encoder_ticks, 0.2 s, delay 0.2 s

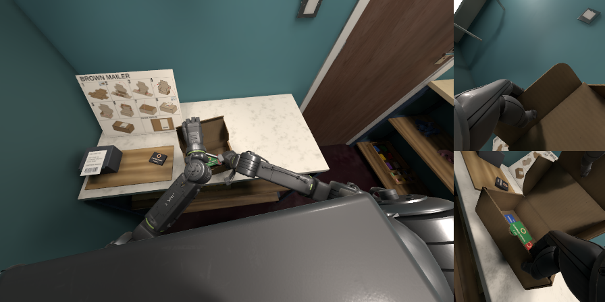R joints 13 35 -54 119 7 -64 38, 395 -65 53, 4 1 -100, 90 44 4, 0, tips 13 33 104, 17 44 105, 4 41 104, -10 38 102, -22 42 93. L joints 7 14 -48 112 -70 -53 73, 510 26 223, 86 1 -52, -52 1 -86, 0, tips 14 -35 103, 18 -49 103, 5 -44 106, -11 -46 102, -22 -49 91. Torso joints 815. Base. Camera 116 -14 669, 50 -10 -86, -19 -98 0
2197,2442,1429,3397,2130,1317,2479,0,13,33,104,17,44,105,4,41,104,-10,38,102,-22,42,93,2133,2203,1498,3325,1257,1449,2880,0,14,-35,103,18,-49,103,5,-44,106,-11,-46,102,-22,-49,91,815,0,0,2048

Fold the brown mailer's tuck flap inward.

2197,2442,1429,3394,2133,1320,2479,0,14,52,95,16,29,99,4,38,102,-10,38,102,-28,41,93,2185,2215,1432,3095,893,1398,3292,0,15,-51,96,17,-49,103,4,-30,97,-10,-42,100,-23,-48,91,815,0,0,2048
